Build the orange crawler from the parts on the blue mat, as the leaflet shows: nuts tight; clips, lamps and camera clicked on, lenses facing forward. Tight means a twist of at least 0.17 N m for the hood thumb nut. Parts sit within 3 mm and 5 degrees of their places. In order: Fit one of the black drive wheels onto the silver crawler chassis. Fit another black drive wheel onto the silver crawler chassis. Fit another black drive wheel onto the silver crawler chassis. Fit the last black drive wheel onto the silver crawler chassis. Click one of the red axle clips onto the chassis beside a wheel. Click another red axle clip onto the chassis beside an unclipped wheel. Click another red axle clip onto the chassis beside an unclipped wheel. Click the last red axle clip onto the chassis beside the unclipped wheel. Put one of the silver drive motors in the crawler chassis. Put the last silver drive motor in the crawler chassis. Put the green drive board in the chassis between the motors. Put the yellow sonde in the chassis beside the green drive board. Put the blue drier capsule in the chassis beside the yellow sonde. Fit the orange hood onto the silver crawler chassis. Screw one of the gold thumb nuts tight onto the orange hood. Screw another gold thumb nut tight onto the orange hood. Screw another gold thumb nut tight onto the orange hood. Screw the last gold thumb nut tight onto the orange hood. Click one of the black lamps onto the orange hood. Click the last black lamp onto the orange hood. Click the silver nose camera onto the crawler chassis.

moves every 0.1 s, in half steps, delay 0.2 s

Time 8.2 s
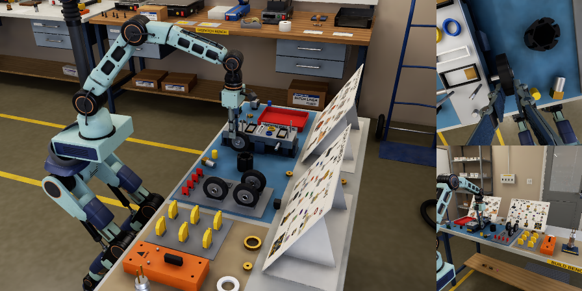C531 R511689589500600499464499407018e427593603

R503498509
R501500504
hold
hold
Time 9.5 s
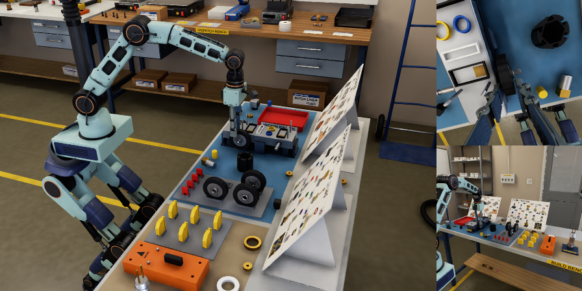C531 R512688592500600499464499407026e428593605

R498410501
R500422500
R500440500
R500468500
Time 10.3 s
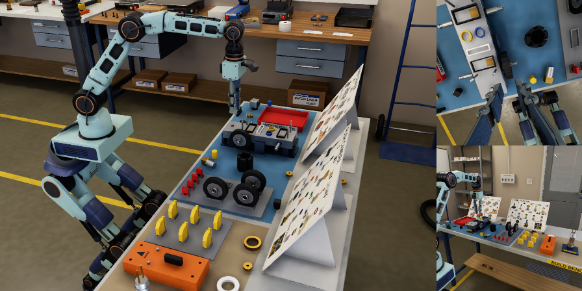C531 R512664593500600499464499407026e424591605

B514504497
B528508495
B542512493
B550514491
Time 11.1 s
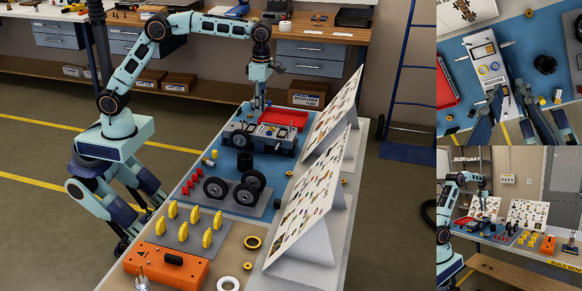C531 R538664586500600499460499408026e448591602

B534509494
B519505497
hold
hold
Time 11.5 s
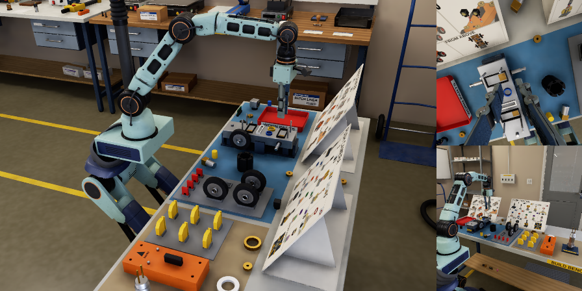C531 R557664581500600499458499409026e470591599

hold
hold
hold
hold
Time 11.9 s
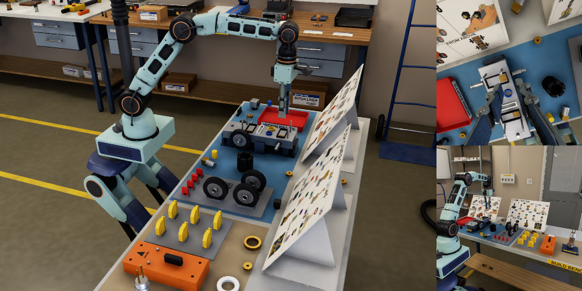C531 R556664581500600499458499409026e469591599

R486508475
R469514450500498500503
R458520431
R452524422500498500500
R451524418500498500500
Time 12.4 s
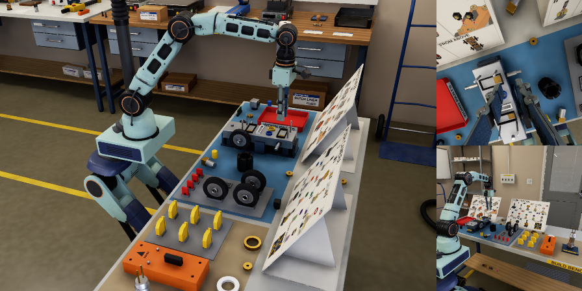C531 R553665576500600499459499409027e467590597

R450522417500498500500
R451522418500498500500
R450524417500498500503
R450526417501498502500
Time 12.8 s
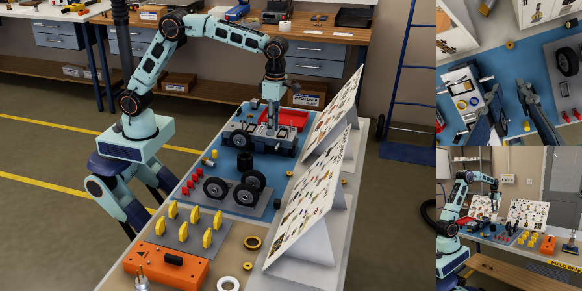C531 R543670558500600499460500408029e462587592

R450524417501498502500
R452524418500496500500
R454524421
R462520437
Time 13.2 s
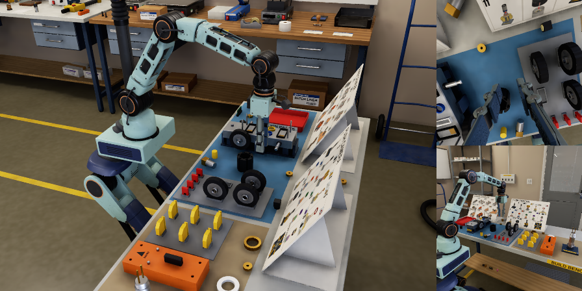C531 R531676538500600500462500407032e458587583

R472512457
R485506478
R495502493
hold
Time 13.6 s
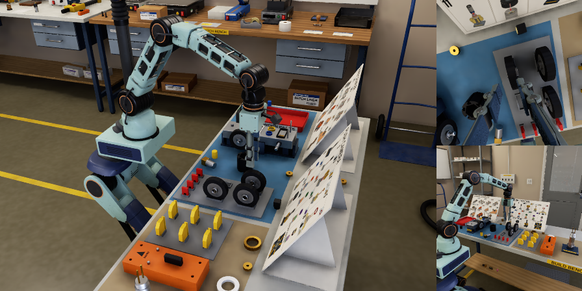C531 R523680525500600500463500407032e457588579

hold
R503516497500498500500
R504532494
R502540495
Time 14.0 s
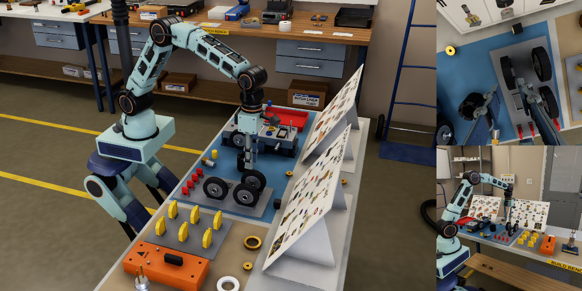C531 R523680525500600500463500407032e457588579

R502534499
R500532500
R500530500
R500516500
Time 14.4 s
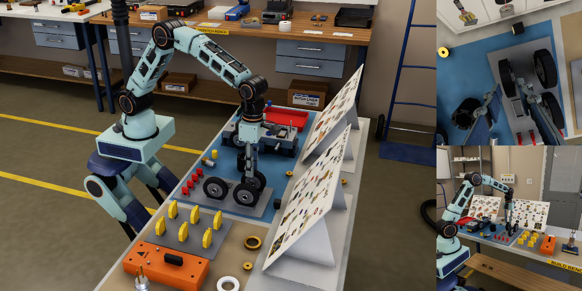C531 R524689524500600500464500407032e459590577

hold
hold
R500500500500500500468
hold
hold
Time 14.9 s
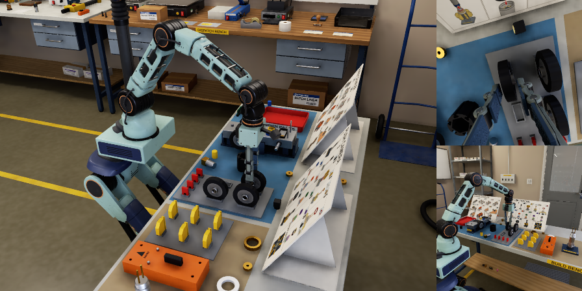C531 R524691524500600500464500407032e460591577

hold
hold
hold
hold
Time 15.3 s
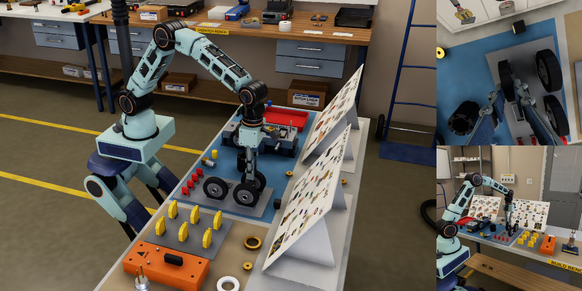C531 R524691524500600500464500407018e460591577

hold
R501472504
R507446512
R521452543
R538478575
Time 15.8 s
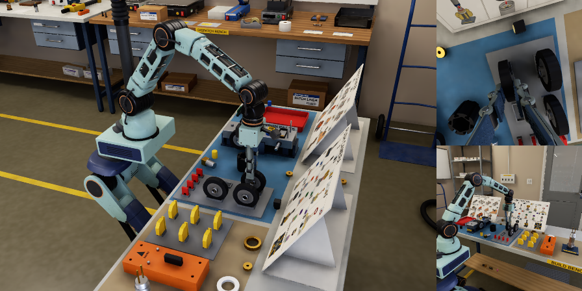C531 R524688525500600500464500407018e458590578

R547494591
R547496593
R547496591500500500500
R547496591
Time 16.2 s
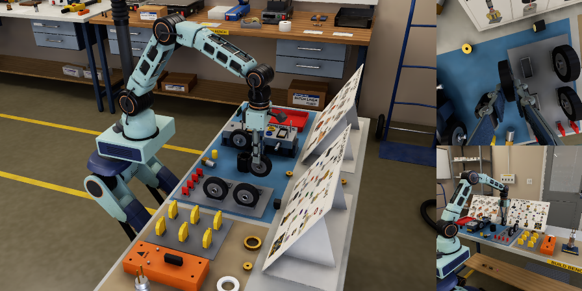C531 R532683541500600500464500407018e460588586

R546498589
R544504584
R528522554
R513536521
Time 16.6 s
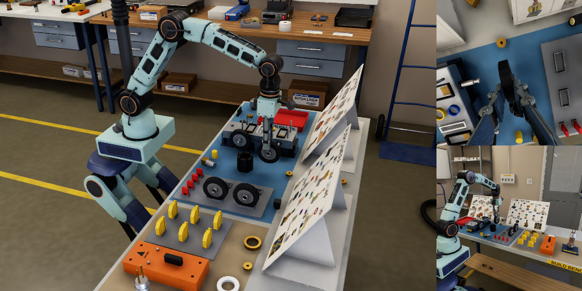C531 R542683561500600500464499407018e464588592

R501530504
R500512500
hold
hold
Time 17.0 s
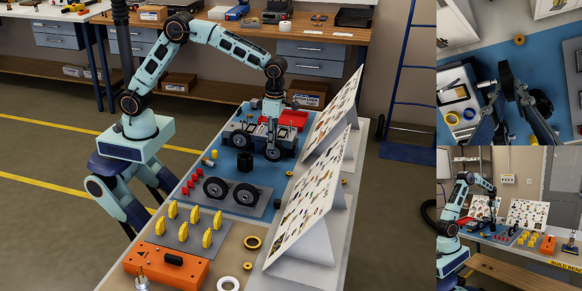C531 R545688566500600500464500407018e466589593

hold
hold
hold
R497498499
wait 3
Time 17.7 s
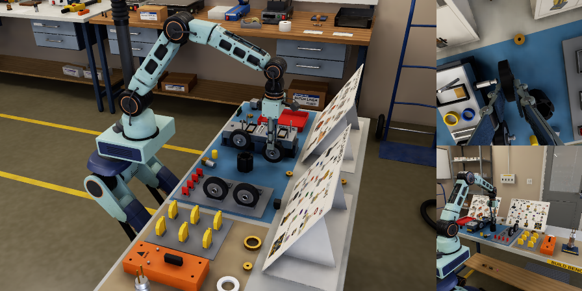C531 R544688566500600500464500407018e465589593

R509500507
R516502513498500501500
R513502516
R508502514
R504500509
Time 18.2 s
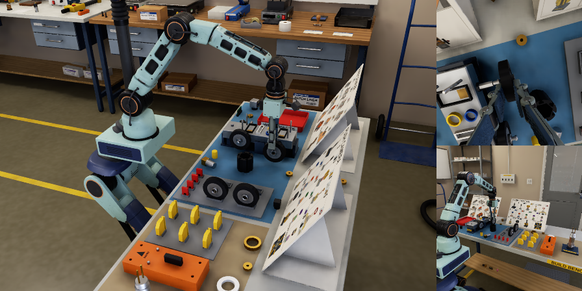C531 R546689568500600499464499407018e467590594

hold
hold
hold
R505498513
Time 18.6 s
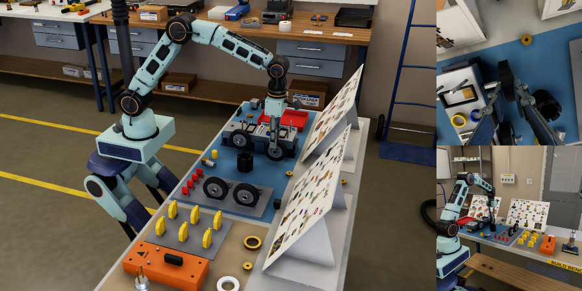C531 R547689569500600499464499407018e467590594

R510498526
R512500532
R512500530
R510498524
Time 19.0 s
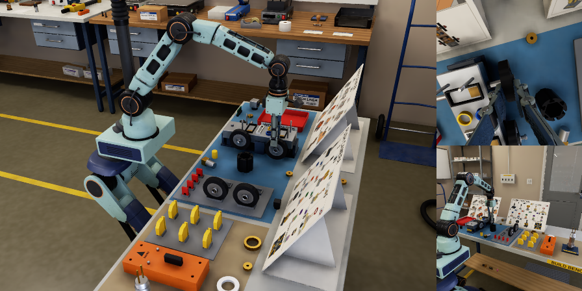C531 R549689574500600499464499407018e468590596

R507498519
R504500509
hold
hold
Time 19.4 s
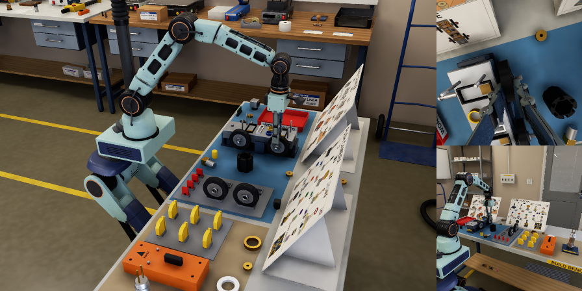C531 R550689577500600499464499407018e469591597

R501500502500500500510
R501500502500500500508
hold
hold
hold
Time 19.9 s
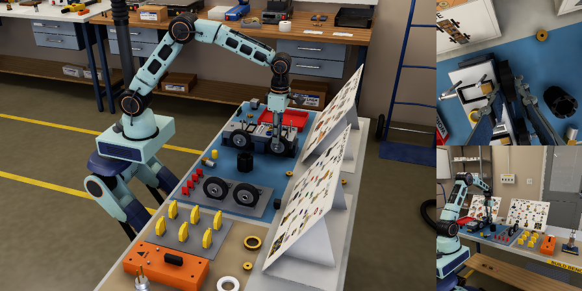C531 R550689578500600499464499407026e469591597

hold
R500470500
R496440495
R479436480
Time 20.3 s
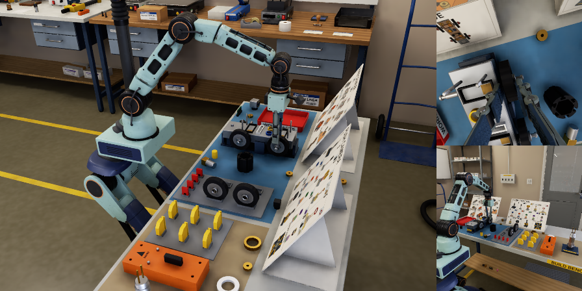C531 R550688578499600499464499407026e468590597

R459456460500500500503
R440478440
R426494426
R422504421
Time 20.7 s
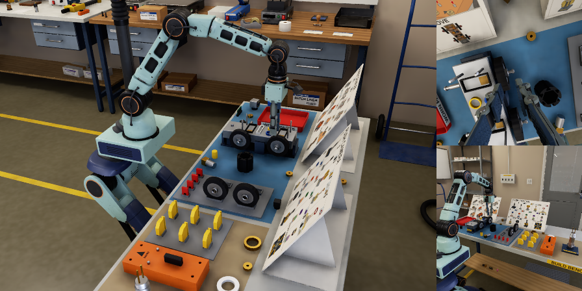C531 R545676572500600499464499407028e460585596

R420506424
R420506424
R420506424
R422506421501500502503
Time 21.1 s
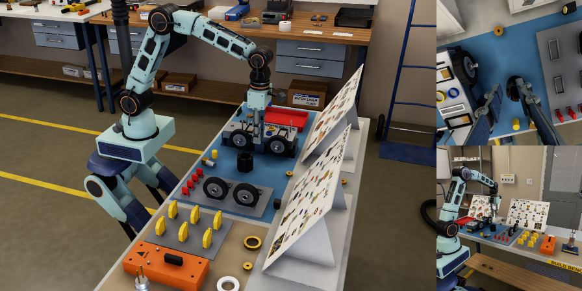C531 R527677555500600499464499407029e451581593

R422504423
R419506420
R420506422500500500500
R422506423
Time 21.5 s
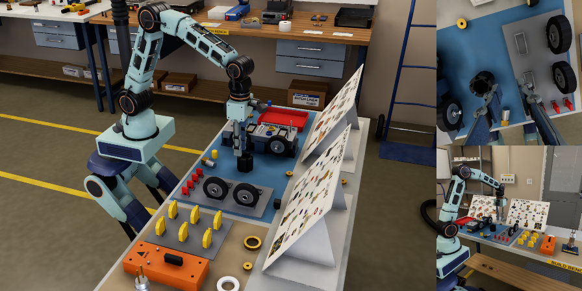C531 R510678538500600500464500407032e444579589

R426504426
R437504439
R455504456
R476502477
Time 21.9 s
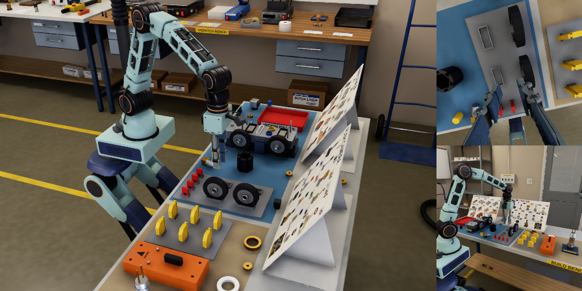C531 R494679521500600500464500407032e441579585

R493500492
hold
hold
hold
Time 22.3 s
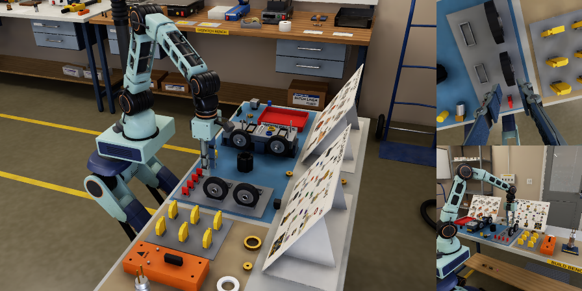C531 R489680517500600500464500407032e440580584

hold
R499518498
R499534496500502500500
R499540496
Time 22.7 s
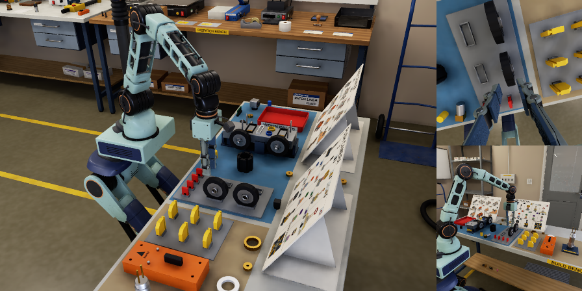C531 R489680517500600499464499407032e440580584

R499536498
R500532500
R501528502
R500516500
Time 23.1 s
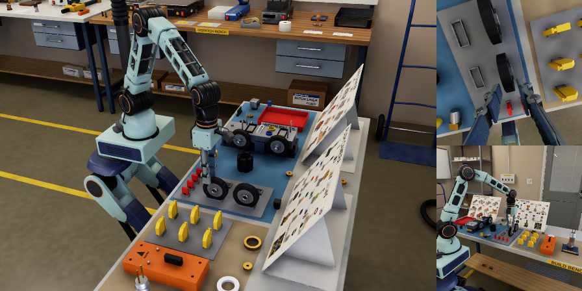C531 R489688516500600500463500407032e442581582

R500504500
hold
R500500500500500500468
hold
hold
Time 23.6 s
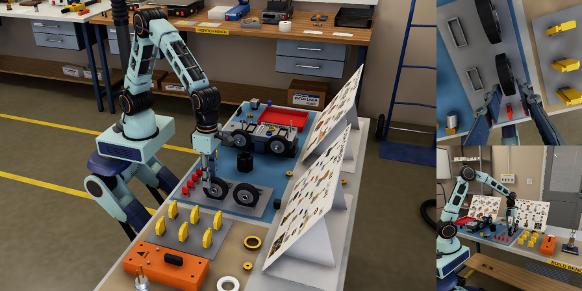C531 R489691516500600500463500407032e443582581

hold
hold
hold
hold
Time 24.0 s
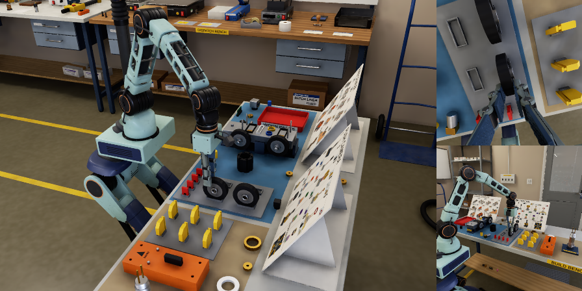C531 R489691516500600500463500407018e443582581

hold
R503470503
R509442512
R529440540
R548456567
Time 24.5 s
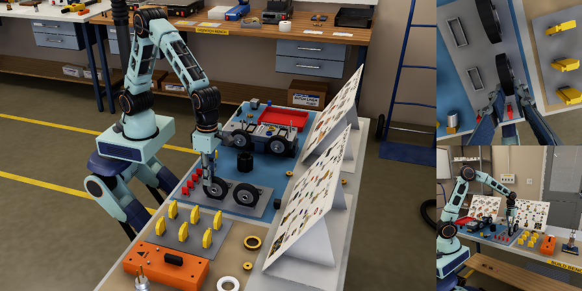C531 R489687517500600500463500407018e442580583

R556464581
R556464581
R556466581
R555466584
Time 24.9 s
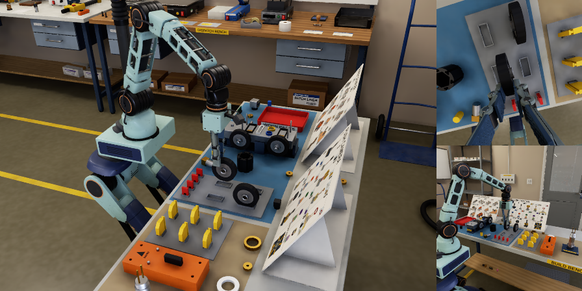C531 R498678529500600499463499407017e440578589

R552466587
R548468589
R547470591
R543472593
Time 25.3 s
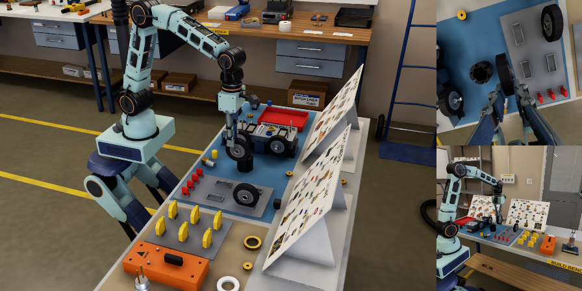C531 R510671548500600500463499407017e440576595

R537474595
R533474599
R529474600
R526474599500500500500
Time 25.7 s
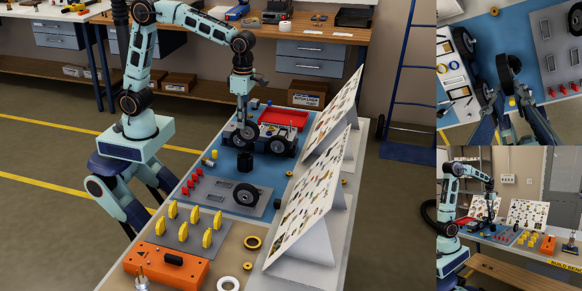C531 R520664571500600500463500407017e439575602

R524474598
R521474601
R517476603
R512484601
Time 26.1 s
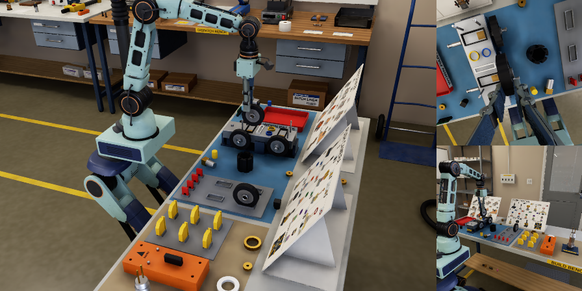C531 R525659593500600499463499407017e439575606

R511506599
R507530594
R503554585
R502566577499500498500
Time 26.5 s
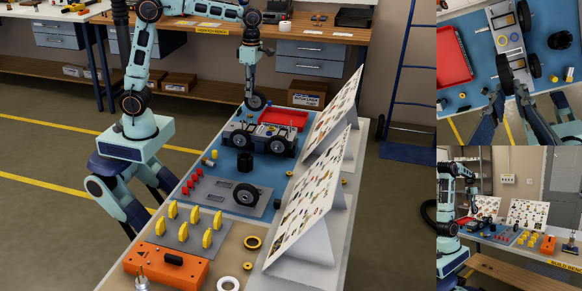C531 R528658615500600499463499407018e441576609

R503570563
R503568551
R500568528
R501568508
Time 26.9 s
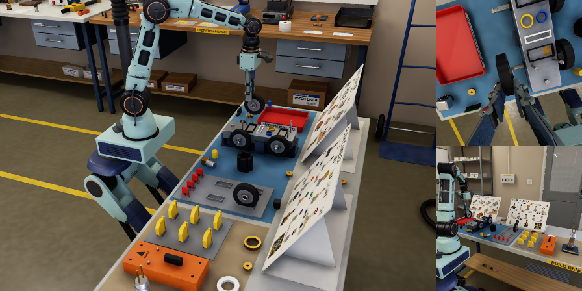C531 R528672630500600499463499407017e446577612

R500564500
R499552498
R499528498
R500510500
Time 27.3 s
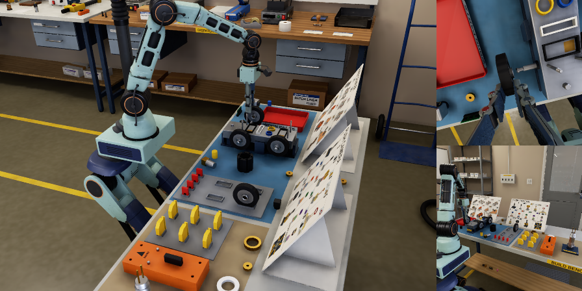C531 R528687633500600499463499407017e451579613

hold
hold
hold
R495496493502498499500
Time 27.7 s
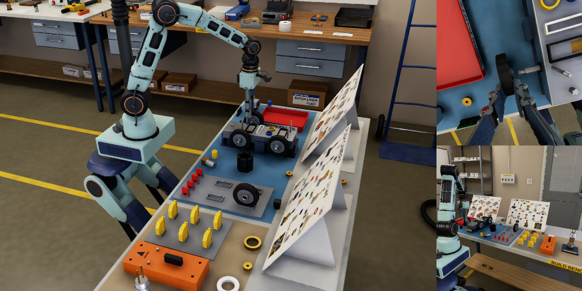C531 R528689633500600499463499407017e452579613

R489494487
R490494485
R492496486
R496500491
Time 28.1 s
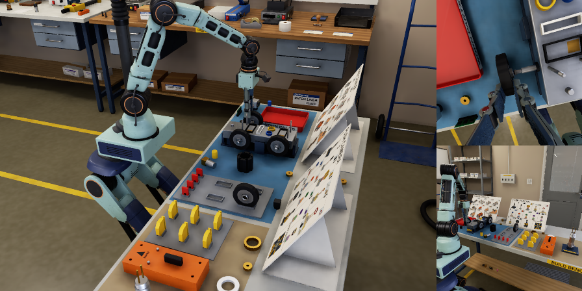C531 R526689630501600500464500407017e449578612

hold
hold
hold
R495498487
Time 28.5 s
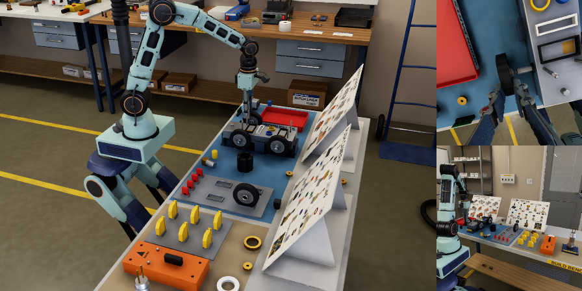C531 R526689629500600500464500407017e449578612

R490498474
R487498467
R488498470
R489498477
